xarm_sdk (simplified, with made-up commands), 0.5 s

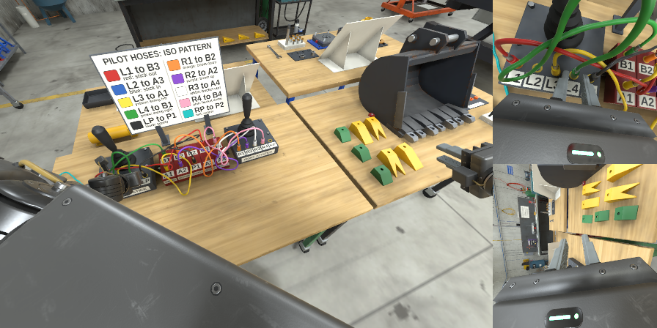R 634 -302 306, 83 35 -44, -20 -56 -81, 27. L 291 592 82, 49 50 -72, 71 -70 -1, 23. Base. Head 25 53. Camera 117 32 694, 54 25 -80, 42 -91 0
right.set_servo_cartesian([634.4, -301.9, 305.7, -118.6, -23.2, -55.2])
right.set_gripper_position(211)
left.set_servo_cartesian([290.6, 591.6, 81.6, -179.5, -44.2, 45.1])
left.set_gripper_position(180)
base.move(0.0, 0.0, 0.0)
head.move(25.1, 53.1)

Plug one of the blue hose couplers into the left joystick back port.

right.set_servo_cartesian([634.5, -302.0, 305.5, -118.6, -23.2, -55.2])
left.set_servo_cartesian([271.5, 571.8, 119.8, -179.5, -44.1, 44.6])
left.set_gripper_position(211)
head.move(25.0, 53.1)
